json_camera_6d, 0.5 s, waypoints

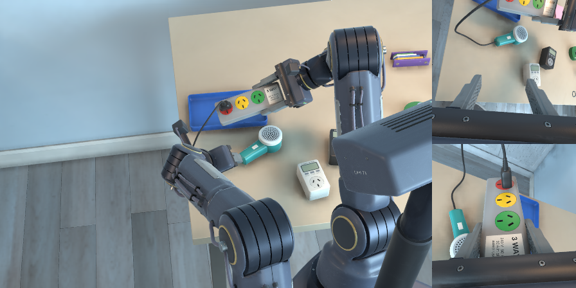R 116 -112 1646, -76 37 53, -30 -93 21, 58. L 14 47 1434, 34 2 94, 87 -40 -30, 65. Camera 1373, -4 -61 -79
{"right": {"position": [0.116, -0.112, 1.646], "rotation": [-0.569, 0.000, -0.823, -0.303, -0.930, 0.209], "gripper": 0.058}, "left": {"position": [0.014, 0.047, 1.434], "rotation": [-0.370, -0.916, 0.153, 0.866, -0.400, -0.302], "gripper": 0.065}}

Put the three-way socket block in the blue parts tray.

{"right": {"position": [0.069, -0.132, 1.746], "rotation": [-0.517, -0.467, -0.717, -0.090, -0.803, 0.589], "gripper": 0.048}, "left": {"position": [0.015, 0.047, 1.435], "rotation": [-0.369, -0.916, 0.155, 0.865, -0.400, -0.302], "gripper": 0.065}}
